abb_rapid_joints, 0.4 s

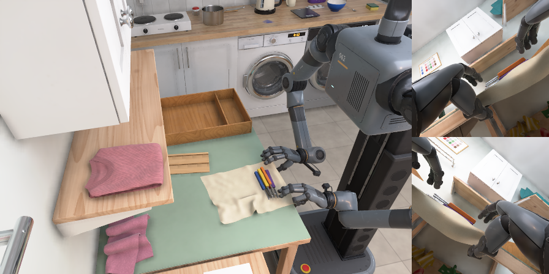R joints 11 36 -98 82 -91 -97 135, 323 -72 825, 90 8 -42, 42 4 91, 72, tips 17 1 123, 27 90 125, 6 90 124, -16 90 121. L joints -20 35 -54 85 -128 -71 148, 318 100 823, 90 -11 -42, -42 4 -91, 71, tips 17 -3 124, 27 -90 125, 6 -90 125, -13 -41 67. Torso joints 738. Base. Camera 681 720 1699, -9 -76 -64, -99 16 -5
T_ROB_R: MoveAbsJ [11.5,36.3,-97.8,81.6,-90.8,-97.2,134.9], vmax, fine, tool0;
T_ROB_R: g_MoveTo 72.2;
T_ROB_R: Set_thumb [16.5,1.0,123.1];
T_ROB_R: Set_index [27.5,89.5,124.7];
T_ROB_R: Set_middle [5.6,89.8,124.1];
T_ROB_R: Set_ring [-16.4,89.8,120.9];
T_ROB_L: MoveAbsJ [-20.5,34.8,-54.4,84.7,-127.6,-70.7,148.0], vmax, fine, tool0;
T_ROB_L: g_MoveTo 70.6;
T_ROB_L: Set_thumb [16.6,-2.9,123.7];
T_ROB_L: Set_index [27.5,-89.9,125.0];
T_ROB_L: Set_middle [5.6,-90.1,124.6];
T_ROB_L: Set_ring [-13.1,-40.7,66.7];
Set_torso [737.8];
Set_base [0.0,0.0,0.0];

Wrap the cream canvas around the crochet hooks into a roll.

T_ROB_R: MoveAbsJ [11.3,36.6,-97.9,82.4,-91.1,-97.4,134.4], vmax, fine, tool0;
T_ROB_R: g_MoveTo 59.6;
T_ROB_R: Set_thumb [17.0,5.3,124.0];
T_ROB_R: Set_index [27.1,89.1,124.6];
T_ROB_R: Set_middle [5.6,89.4,124.1];
T_ROB_R: Set_ring [-16.1,89.4,120.9];
T_ROB_L: MoveAbsJ [-20.8,35.1,-54.6,85.2,-127.6,-71.0,147.7], vmax, fine, tool0;
T_ROB_L: g_MoveTo 70.5;
T_ROB_L: Set_thumb [16.7,-3.7,123.7];
T_ROB_L: Set_index [27.2,-89.8,125.0];
T_ROB_L: Set_middle [5.6,-89.9,124.6];
T_ROB_L: Set_ring [-13.2,-40.7,66.8];
